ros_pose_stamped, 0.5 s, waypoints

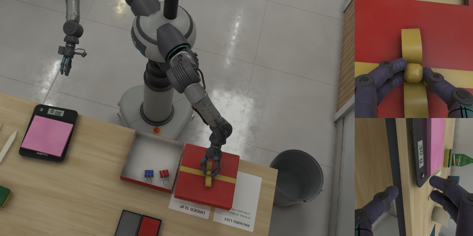R 400 -61 79, 56 69 -47, 30 36 88, 29, tips 0 -20 96, 8 19 97, -8 20 96. L 134 563 117, 45 50 -73, 74 -67 0, 11, tips 0 11 96, 8 -12 97, -8 -12 97. Camera 545 832 1394, -29 -35 -89, -86 50 9
right_pose: {position: {x: 0.4003, y: -0.0606, z: 0.0790}, orientation: {x: 0.288, y: 0.807, z: 0.486, w: 0.172}}
right_gripper: {position: 0.0285}
right_thumb: {thumb_x: 0.0000, thumb_y: -0.0203, thumb_z: 0.0962}
right_index: {index_x: 0.0076, index_y: 0.0193, index_z: 0.0969}
right_middle: {middle_x: -0.0076, middle_y: 0.0198, middle_z: 0.0964}
left_pose: {position: {x: 0.1338, y: 0.5631, z: 0.1168}, orientation: {x: -0.851, y: -0.378, z: -0.332, w: 0.148}}
left_gripper: {position: 0.0115}
left_thumb: {thumb_x: 0.0000, thumb_y: 0.0110, thumb_z: 0.0963}
left_index: {index_x: 0.0076, index_y: -0.0117, index_z: 0.0967}
left_middle: {middle_x: -0.0076, middle_y: -0.0119, middle_z: 0.0966}

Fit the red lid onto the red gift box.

right_thumb: {thumb_x: 0.0000, thumb_y: -0.0207, thumb_z: 0.0961}
right_index: {index_x: 0.0076, index_y: 0.0190, index_z: 0.0968}
left_pose: {position: {x: 0.2387, y: 0.4351, z: 0.1129}, orientation: {x: -0.857, y: -0.366, z: -0.336, w: 0.137}}
left_gripper: {position: 0.0000}
left_thumb: {thumb_x: 0.0000, thumb_y: -0.0009, thumb_z: 0.0913}
left_index: {index_x: 0.0076, index_y: -0.0022, index_z: 0.0931}
left_middle: {middle_x: -0.0076, middle_y: -0.0033, middle_z: 0.0936}
